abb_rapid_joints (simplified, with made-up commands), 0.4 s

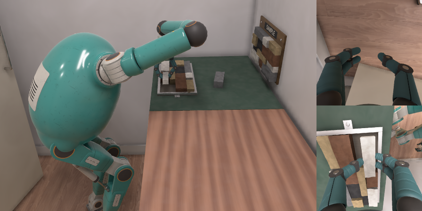R joints 139 61 -89 124 110 -79 -61, 392 -73 880, -1 0 -100, -87 49 1, 23, tips 0 -20 145, 12 20 146, -12 20 146. L joints 24 -9 120 54 18 -45 -63, -118 397 248, -3 7 -100, -48 -88 -5, 40, tips 0 29 146, 12 -28 147, -12 -28 147. Torso joints 330. Base. Camera -272 -1307 1484, 39 78 -49, 89 -46 -3
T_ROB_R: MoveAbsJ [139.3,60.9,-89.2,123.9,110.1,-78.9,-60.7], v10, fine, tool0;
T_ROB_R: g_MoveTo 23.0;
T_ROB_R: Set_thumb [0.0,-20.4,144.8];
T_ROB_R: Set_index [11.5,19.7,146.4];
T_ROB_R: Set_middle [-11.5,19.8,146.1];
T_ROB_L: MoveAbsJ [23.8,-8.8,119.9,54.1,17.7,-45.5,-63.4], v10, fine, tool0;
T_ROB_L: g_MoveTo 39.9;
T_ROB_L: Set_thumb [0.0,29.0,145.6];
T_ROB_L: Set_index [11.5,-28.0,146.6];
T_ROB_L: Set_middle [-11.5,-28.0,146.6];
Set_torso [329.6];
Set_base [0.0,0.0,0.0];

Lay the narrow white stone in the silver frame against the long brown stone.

T_ROB_R: MoveAbsJ [136.5,60.9,-90.4,125.6,106.0,-76.6,-59.5], v80, fine, tool0;
T_ROB_R: g_MoveTo 8.1;
T_ROB_R: Set_thumb [0.0,2.6,134.5];
T_ROB_R: Set_index [11.5,2.4,140.0];
T_ROB_R: Set_middle [-11.5,1.5,139.4];
T_ROB_L: MoveAbsJ [23.7,-8.8,119.9,54.1,17.7,-45.4,-63.4], v10, fine, tool0;
T_ROB_L: g_MoveTo 40.3;
T_ROB_L: Set_thumb [0.0,28.7,145.8];
T_ROB_L: Set_index [11.5,-28.3,146.7];
T_ROB_L: Set_middle [-11.5,-28.3,146.7];
Set_base [-0.1,-0.1,0.0];
